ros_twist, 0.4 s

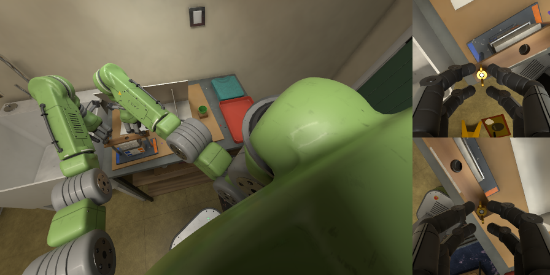R 572 -107 184, 0 0 -100, 61 -79 0, 15, tips 18 -16 146, 18 16 146, -18 16 147, -18 -16 147. L 642 37 185, 0 0 -100, -82 -57 0, 15, tips 18 15 146, 18 -16 147, -18 -16 146, -18 15 146. Base. Camera 86 -48 734, 39 -37 -84, -68 -73 0

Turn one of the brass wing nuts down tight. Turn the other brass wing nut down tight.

right_twist: {linear: {x: 0.001, y: 0.000, z: -0.048}, angular: {x: 0.00, y: 0.00, z: 0.07}}
right_gripper: {position: 0.015}
right_thumb: {thumb_x: 0.000, thumb_y: 0.000, thumb_z: 0.000}
right_index: {index_x: 0.000, index_y: 0.000, index_z: 0.000}
right_middle: {middle_x: 0.000, middle_y: 0.000, middle_z: 0.000}
right_ring: {ring_x: 0.000, ring_y: 0.000, ring_z: 0.000}
left_twist: {linear: {x: -0.002, y: 0.001, z: -0.049}, angular: {x: -0.01, y: 0.00, z: 0.08}}
left_gripper: {position: 0.015}
left_thumb: {thumb_x: 0.000, thumb_y: 0.000, thumb_z: 0.000}
left_index: {index_x: 0.000, index_y: 0.000, index_z: 0.000}
left_middle: {middle_x: 0.000, middle_y: 0.000, middle_z: 0.000}
left_ring: {ring_x: 0.000, ring_y: 0.000, ring_z: 0.000}
cmd_vel: {linear: {x: 0.000, y: 0.000}, angular: {z: 0.000}}
